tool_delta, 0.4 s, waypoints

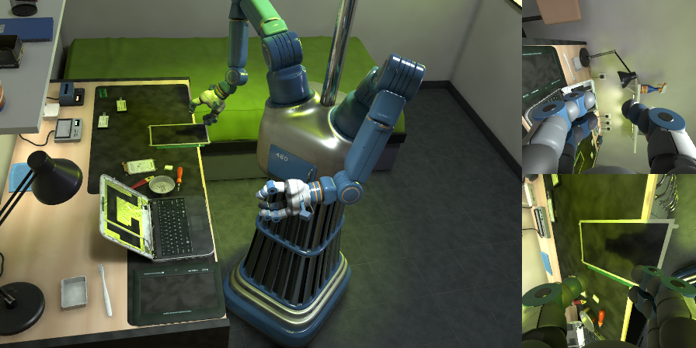R -131 1212 1683, -62 78 -10, 77 62 14, 50, tips 0 -37 116, 15 35 117, -15 36 117. L 101 954 958, -97 20 -14, -20 -98 -1, 30, tips 0 27 116, 15 -26 117, -16 -25 117. Camera 1324, 6 67 74, 100 -9 0

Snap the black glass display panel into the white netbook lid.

R515573480534499499497t500502500i500498500m500498500 L500500500500500500501t500500500i500500500m500500500
